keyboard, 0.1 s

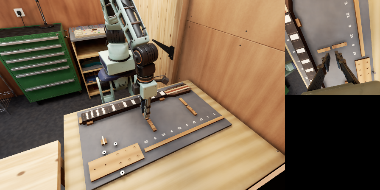R 10 477 452, 0 100 0, 41 0 -91, 22. Base. Camera 561, 0 64 77, 100 1 0

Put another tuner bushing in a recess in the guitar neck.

> a16 s16
